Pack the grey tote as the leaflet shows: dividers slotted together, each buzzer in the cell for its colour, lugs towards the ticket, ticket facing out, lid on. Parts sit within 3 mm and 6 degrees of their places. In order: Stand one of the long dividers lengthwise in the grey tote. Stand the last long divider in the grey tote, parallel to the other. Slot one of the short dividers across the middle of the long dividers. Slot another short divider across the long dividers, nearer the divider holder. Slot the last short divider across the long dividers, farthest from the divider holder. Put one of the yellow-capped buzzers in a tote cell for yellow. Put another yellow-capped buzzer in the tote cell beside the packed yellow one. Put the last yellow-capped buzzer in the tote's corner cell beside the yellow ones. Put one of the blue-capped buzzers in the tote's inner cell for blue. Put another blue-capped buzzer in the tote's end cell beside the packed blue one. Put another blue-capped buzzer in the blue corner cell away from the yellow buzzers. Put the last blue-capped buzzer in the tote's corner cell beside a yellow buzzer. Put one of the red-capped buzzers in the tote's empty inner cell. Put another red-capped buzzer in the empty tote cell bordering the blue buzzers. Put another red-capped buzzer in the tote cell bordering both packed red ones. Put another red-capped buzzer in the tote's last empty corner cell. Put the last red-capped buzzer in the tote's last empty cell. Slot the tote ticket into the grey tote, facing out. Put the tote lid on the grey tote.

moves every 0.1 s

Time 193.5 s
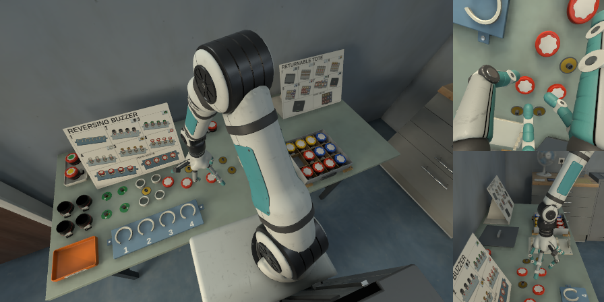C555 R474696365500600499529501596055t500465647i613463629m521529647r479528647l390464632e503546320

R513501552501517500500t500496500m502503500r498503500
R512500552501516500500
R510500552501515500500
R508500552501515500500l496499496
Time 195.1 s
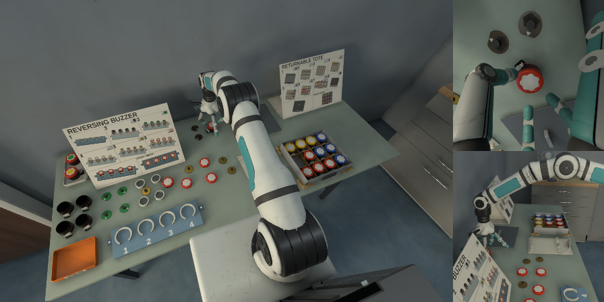C555 R481702444500600500584500555062t500461647i613463629m523532647r477531647l389464631e509594357

hold
hold
R500506501
R500514502
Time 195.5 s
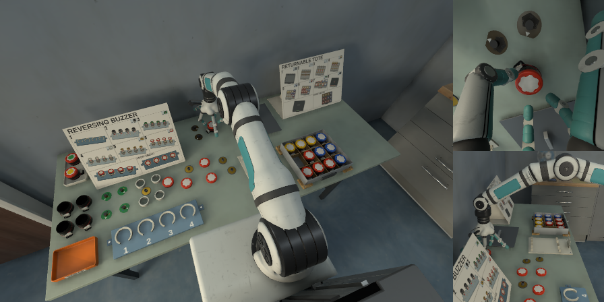C555 R480704445500600500584500555062t500461647i613463629m523532647r477531647l389464631e509595357

R501517501
R501514500
R501507499
hold
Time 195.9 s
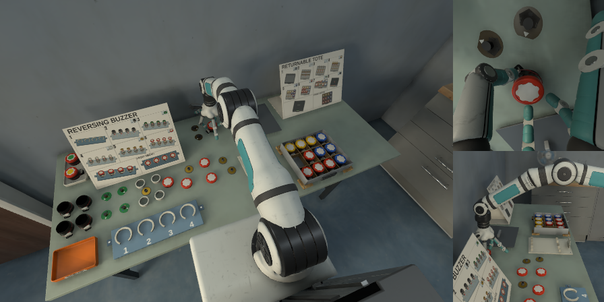C555 R480710445500600500584500555062t500461647i613463629m523532647r477531647l389464631e508600358

hold
R501499499t500503500m499498500r502498500l498499498
Rt500506500m497495500r504495500
Rt500506500
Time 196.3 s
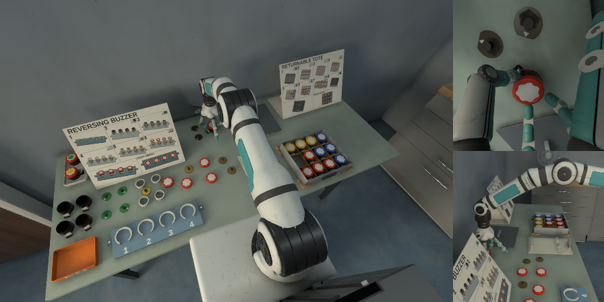C555 R480710445500600500584500555055t500465647i613463629m521529647r479529647l389464631e508600358

Rt500506500m496495500r504495500
Rt500502499m499499499r501499499
Rt500503499i499501501m499498499r501497499l500500499
Ri498501502m499499499l501500500
Ri497501502l501500501
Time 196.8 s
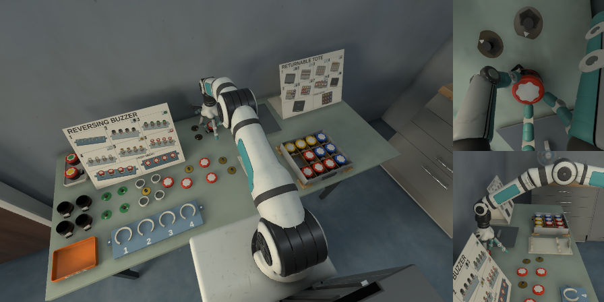C555 R480710445500600500584500555051t500467647i612464630m520527647r480527647l392465633e508600358

Ri497501503r502498499
Rt500502499i496501503
hold
R501497499
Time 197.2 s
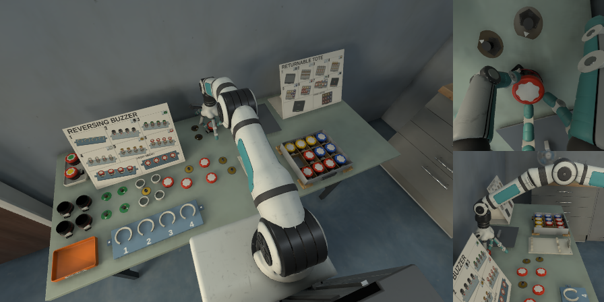C555 R480710445500600500584500555051t500467647i607465634m520527647r480527647l391464633e508600358

R501486499i499501501
R502474499
R506465497500499500500
R513463493500496500500
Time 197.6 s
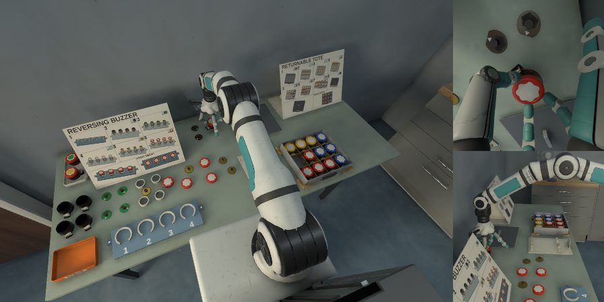C555 R481700444500600500583500555051t500467647i606466635m520527647r481527647l391464633e509593356

R527475485500491500500
R540490478500487500500
R547497475500485501500
R547498475500485501500
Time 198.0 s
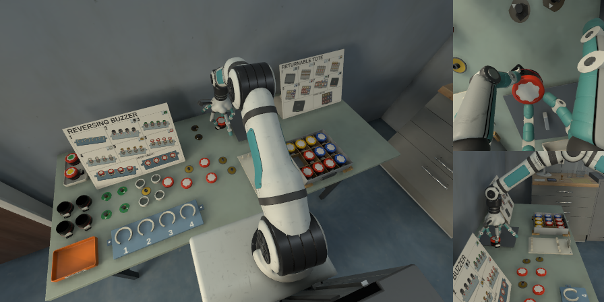C555 R497694436499600501572500570051t500467647i606466635m520527647r481527647l391464632e517576352

R547499475499485500500
R547499475499484500500
R547499475500484500500
R546499475500485500500
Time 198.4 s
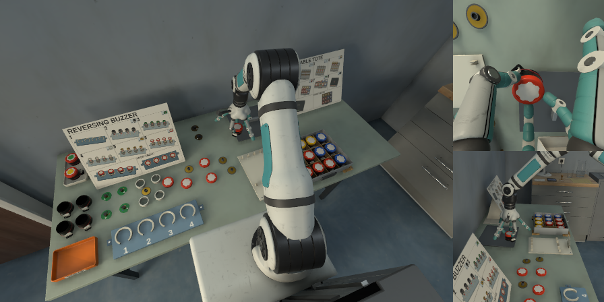C555 R517694425498600501553500585051t500467647i606466635m520527647r481527647l391464632e527565347

R546499475500485501500
R547499475500485501500
R547498475500485500500
R546498475500484500500
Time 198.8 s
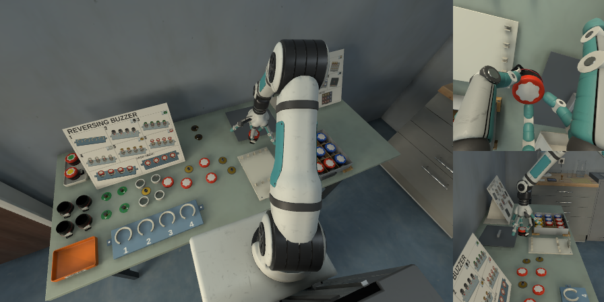C555 R537694415497600501532500595051t500467647i606466635m520527647r481527647l391464632e537558342

R546499475500484500500
R546500475501485500500i499500500r500497499l501500501
R546499475501485500500
R546499475500485500500
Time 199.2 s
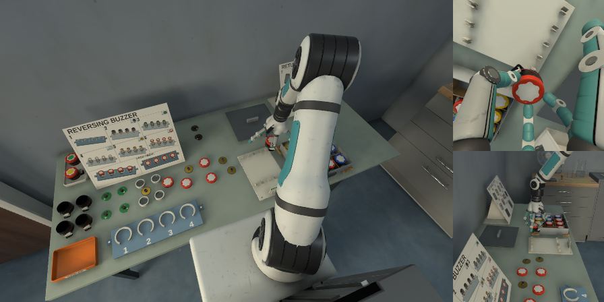C555 R558694404496600501508499600051t500467647i605466635m520527647r480527647l391464633e547554337

R546499474500485500500
R546499475501484500500
R545499475501485500500
R542499477500486500500
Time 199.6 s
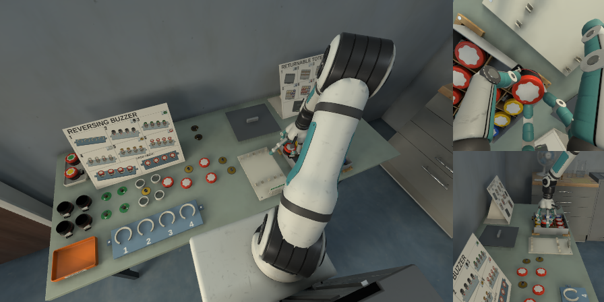C555 R578694393494600501485498599051t500467647i605466635m519527647r480527647l392464633e557552332

R532503482500489500500m500499500r502498499
R521506488500493499500
R510504493500496499500
hold
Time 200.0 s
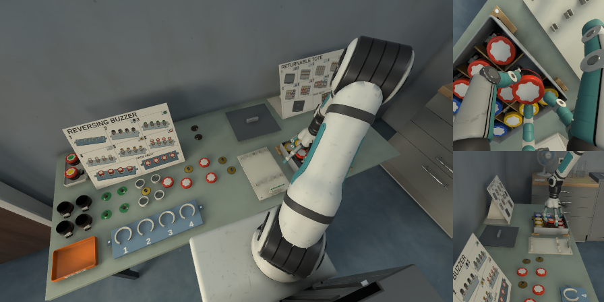C555 R588696388494600501473498596051t500467647i605466635m520527647r480527647l392464633e563553331

hold
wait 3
R499499499
hold
R499499499
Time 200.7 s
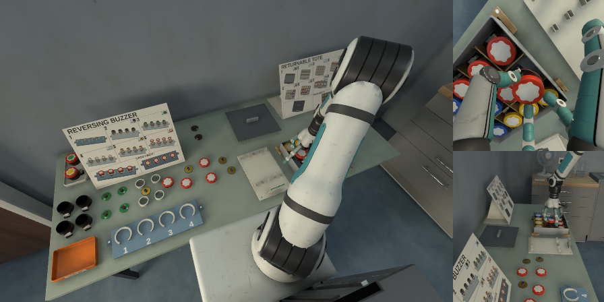C555 R588696388495600501473498596051t500467647i605466635m520527647r480527647l392464633e563553331

hold
hold
R499508499
R499518500500500501500
R500520500
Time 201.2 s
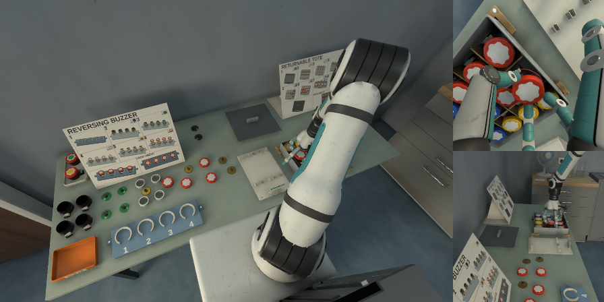C555 R588700388494600500473498596051t500467647i605466635m520527647r480527647l392464633e564556333

R500518500
R500516499
R500514499r501499499
R500508499t500501500r500499500
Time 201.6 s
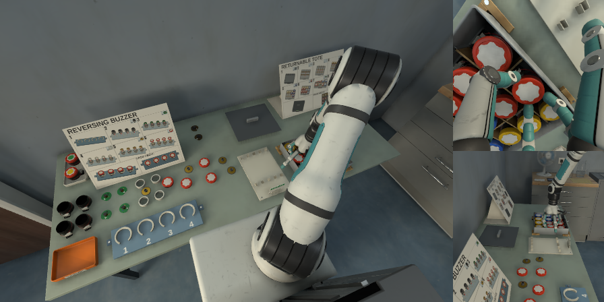C555 R588708388494600500473498596051t500467647i605466635m520527647r480527647l392464633e566561337

Rt500499500m500501500r499500500
Rm501501500r499500500
Rt500499500r500501500
Rt500499500m501501500r499501500
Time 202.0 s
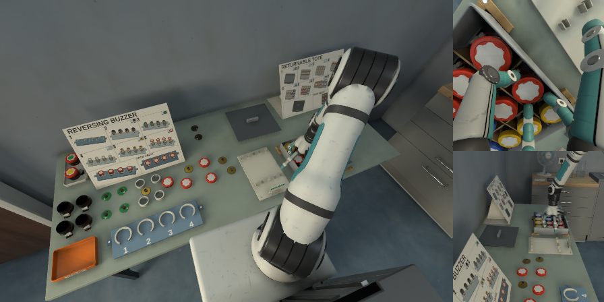C555 R588708388494600500473498596053t500465647i605466635m521528647r479528647l392464633e566561337

Rm501501500
Rt500499500i502499499r500501500l499500499
Ri505498497l497499498
Ri505498496l496499497
Ri504499496
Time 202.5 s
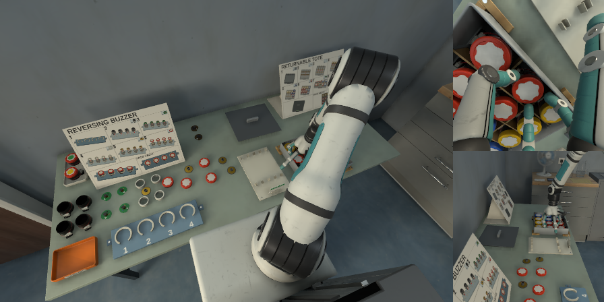C555 R588708388494600500473498596055t500464647i610464632m521529647r479529647l389464631e566561337

R500497498i503499497
R500486498l498500498
R498475495
R487474483500499500500
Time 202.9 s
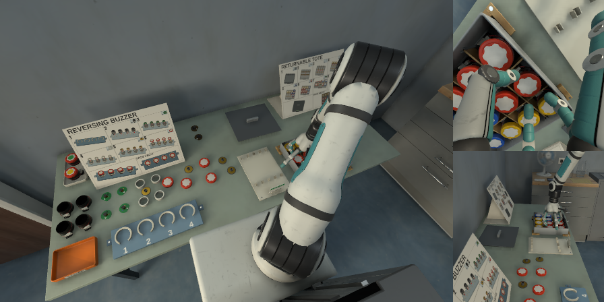C555 R587701386494600501473498596056t500464647i613464629m521529647r479529647l389464631e564557334

R476480470500498499500t500503500m498498500r501498500l498499498
R469488462500497498500t500506500m496495500r503495500
R467494458500497498500t500509500m494493500r505493500
R466496457500497498500t500510500m494491500r506491500
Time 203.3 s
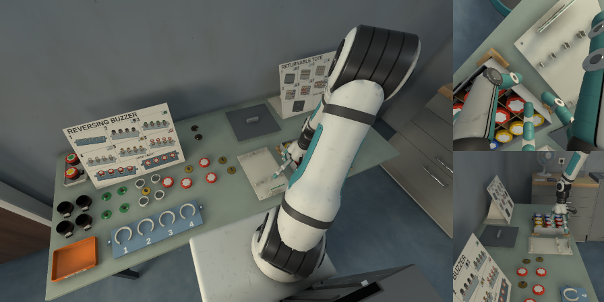C555 R573697370497600501469498595042t500472647i613464629m517523647r483524647l389464631e557546325

R466496458499497498500t500511500m493491500r507491500
R467496458499497499500t500506499m496495499
R468497461500497499500t500506499m496495499r504495499
R475501469500497499500t500503499m498498499r501498499
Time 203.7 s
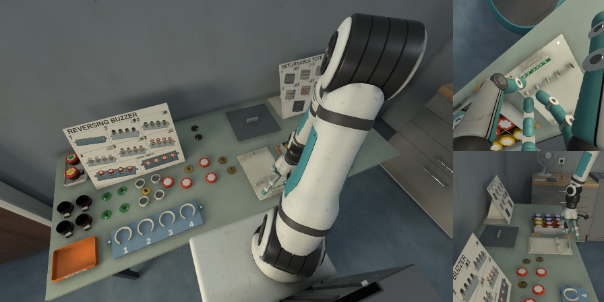C555 R559696353500600501464499593023t500481646i613464629m512516647r489516647l389464631e549539317

R484505479t500504499i496501503m498497499r501498499l501500501
R493504490t500501500i501500500m499498500r501498500l499500499
Rt500501499i500500501m499498499r501498499l499500499
Rt500500501i502499499m500500501r500500501l498500498
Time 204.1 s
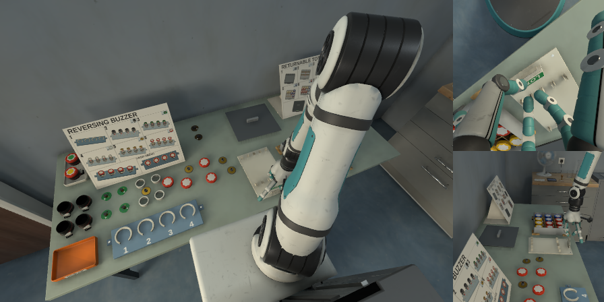C555 R556697349500600500463500593018t500483646i613463629m510514646r490514646l390464631e547538316

Rt500501500m500499500r501499500
Rt500502499i498501502m499499499r501498499l500500499
Rt500499500i501500499m499500500r501499500l496499496
Rt500499501i501500499l498499498
R501500500m500500501l498499498
Rl497499497
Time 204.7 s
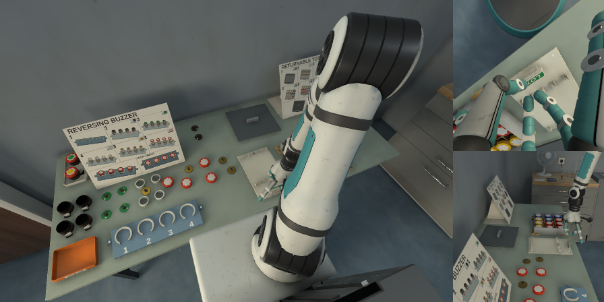C555 R557697349499600500463500593018t500483647i613463629m510514647r490513647l391465633e547538317

hold
hold
R499507500500499499500
R498514501
R499516502
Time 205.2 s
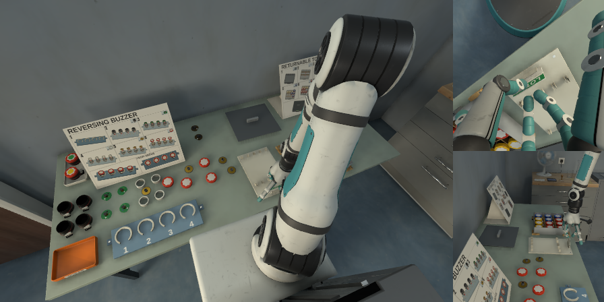C555 R556700349500600500462500593017t500483647i613463629m510514647r490513647l391465633e548541320

R500513500
R500507499
R501502499500500500500
hold
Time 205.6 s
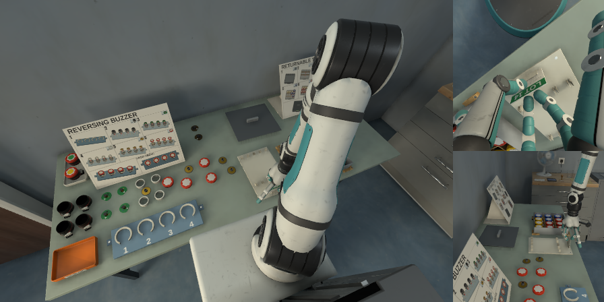C555 R556704349500600500462500593017t500483647i613463629m510514647r490513647l391465633e549543324

Rt500502500m499498500r501498500
Rt500505500m497496500r503496500
Rt500505500m497496500r503496500
Rt500505500m497495500r503495500
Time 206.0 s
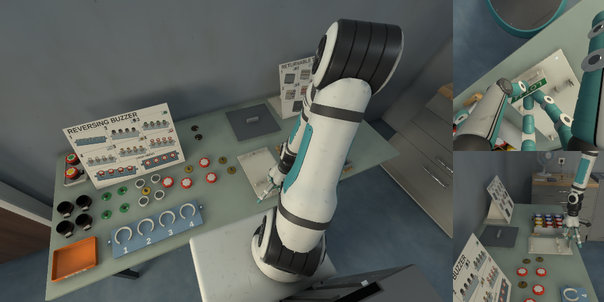C555 R556704349500600500462500593009t500488647i613463629m507510647r493510647l391465633e549543324

Rt500505500m497495500r503495500
Rt500505500m496495500r504495500
Rt500506499m495494501r505494501
Rt500502498i499500501m496496499r504496499
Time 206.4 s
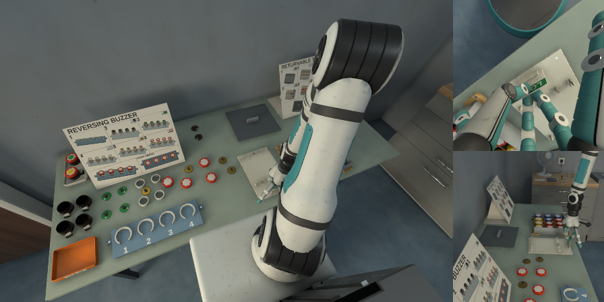C555 R556704349500600500462500593002t500492647i613463629m507507650r493507650l391465633e549543324

Rt500503497i495501504m496497495r504497495l499499499
Ri494502505l501500500
Ri494502505l501500501
R500497499t500502499i495502504l502501502
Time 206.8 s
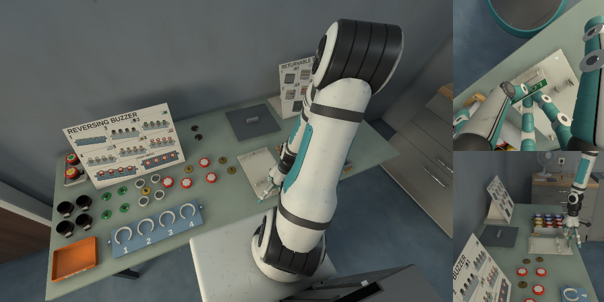C555 R556704349500600500462500593002t500493646i607465634m506507647r494507647l391465633e549543324

R500488499i495502504l504501503
R501477500l502501502
R505469500i497501502
R513467502l501500501
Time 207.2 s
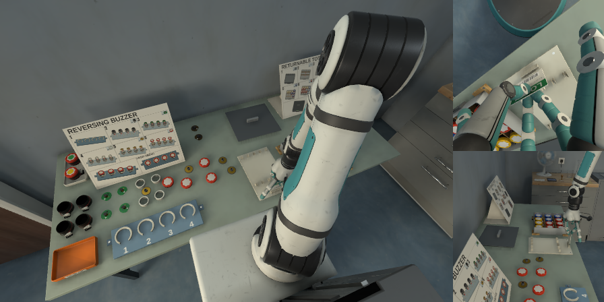C555 R558694350500600500462500593002t500492646i602467638m506507647r494507647l393465635e547538315

R528477507501500499500l501500500
R541491511503500499500
R547498512503500500500l499500499
R548500512503500499500
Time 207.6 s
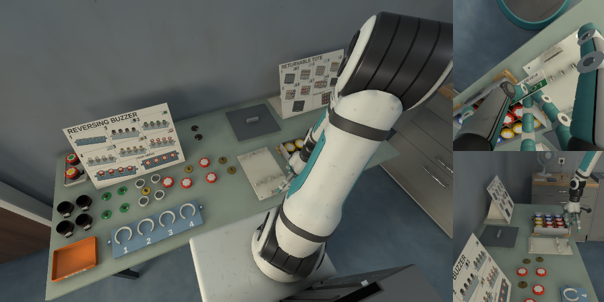C555 R575689355501600504462497593002t500492646i602467638m506507647r494507647l398467638e552536310

R548500512
R547500512502500499500
R547499512503500499500
R547499511504500498500
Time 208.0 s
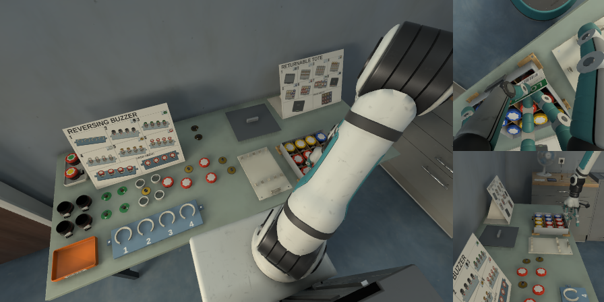C555 R597689360501600508462493592002t500492646i602467638m506507647r494507647l397467638e562540312

R547500511503500498500
R546501512503501499500
R543504511503500499500
R538509509503500498500
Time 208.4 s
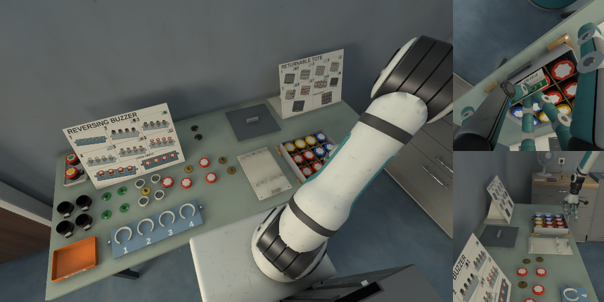C555 R616691366503599512462490592002t500492646i602467638m506507647r494507647l397467638e571546315

R523515505
R510518502
R502512501
hold
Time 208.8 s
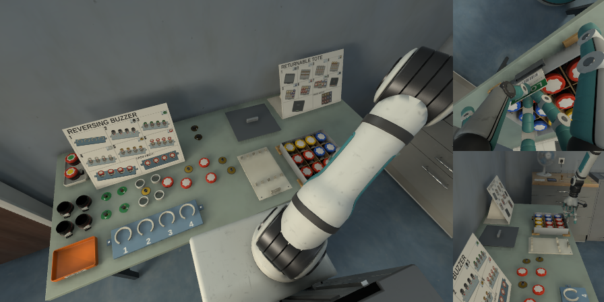C555 R621697367504599513462489592002t500492646i602467638m506507647r494507647l397467638e577551318

R499499499
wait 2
R499499499
R498499499
hold
